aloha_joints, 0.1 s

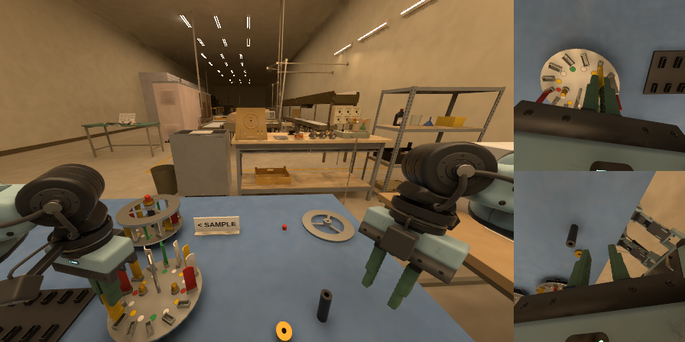R joints 135 57 -83 117 -62 94 -56, 413 -217 155, -12 24 -96, -87 -49 -1, 28. L joints 133 55 -87 116 -78 99 -131, 451 251 111, -1 1 -100, 24 97 0, 5. Torso joints 343. Base. Camera 228 -4 433, 94 -4 -35, -5 -100 0
[2.326, 0.953, -1.521, 2.028, -1.361, 1.721, -2.289, 0.05, 2.365, 0.999, -1.448, 2.040, -1.075, 1.638, -0.971, 0.26, 0.343, 0.000, 0.000, 0.000]

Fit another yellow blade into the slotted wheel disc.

[2.324, 0.958, -1.521, 2.035, -1.367, 1.716, -2.286, 0.00, 2.365, 0.999, -1.448, 2.040, -1.075, 1.638, -0.971, 0.26, 0.343, 0.000, 0.000, 0.000]
